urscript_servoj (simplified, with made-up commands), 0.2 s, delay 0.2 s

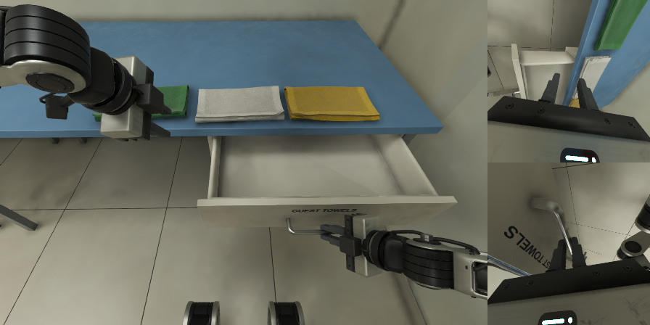R joints 20 73 -77 125 -1 -27 -5, 312 -201 696, 51 42 -75, -82 -1 -57, 12. L joints 118 52 -119 130 70 -58 -8, 434 153 940, 49 -17 -85, 87 0 50, 34. Torso joints 356. Base. Head 0 52. Camera 115 0 1222, 62 0 -79, 0 -100 0
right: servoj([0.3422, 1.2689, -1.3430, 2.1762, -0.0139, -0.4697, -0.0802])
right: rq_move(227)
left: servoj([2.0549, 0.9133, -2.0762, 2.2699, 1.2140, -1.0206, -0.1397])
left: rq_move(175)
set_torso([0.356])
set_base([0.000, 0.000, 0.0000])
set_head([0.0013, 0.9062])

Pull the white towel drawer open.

right: servoj([0.2476, 1.3035, -1.3232, 2.2181, -0.1186, -0.4609, 0.0044])
right: rq_move(241)
left: servoj([2.0548, 0.9125, -2.0761, 2.2687, 1.2146, -1.0205, -0.1402])
set_base([0.000, 0.000, -0.0001])
